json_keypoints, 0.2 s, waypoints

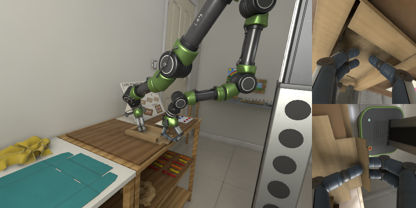R 350 -17 792, -26 -1 -97, -97 -3 26, 4, tips 0 -11 124, 12 10 127, -12 10 127. L 550 -11 814, -27 -14 -95, 52 -85 -3, 17, tips 0 17 145, 12 -17 147, -12 -16 146. Base. Camera -34 796 1195, 52 -83 -22, -84 -54 6
{"right": {"points": [380.6, -15.8, 907.5, 361.0, -16.6, 788.5, 338.2, -17.3, 794.6], "thumb": [0.0, -11.1, 124.5], "index": [11.5, 9.7, 127.1], "middle": [-11.5, 9.6, 127.2]}, "left": {"points": [582.4, 5.3, 928.5, 559.3, -26.6, 813.7, 540.2, 4.6, 814.7], "thumb": [0.0, 17.4, 145.0], "index": [11.5, -16.8, 146.8], "middle": [-11.5, -15.6, 146.4]}, "base": [0.0, 0.0, 0.000]}

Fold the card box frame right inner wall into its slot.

{"right": {"points": [408.4, -14.9, 903.4, 363.2, -16.7, 791.8, 345.3, -17.3, 800.8], "thumb": [0.0, -4.4, 122.7], "index": [11.5, 8.7, 128.1], "middle": [-11.5, 8.6, 128.2]}, "left": {"points": [579.7, 7.9, 916.2, 556.4, -25.7, 801.9, 537.6, 5.8, 802.4], "thumb": [0.0, 17.0, 145.2], "index": [11.5, -16.1, 150.0], "middle": [-11.5, -15.5, 146.3]}, "base": [-0.2, 0.0, 0.000]}
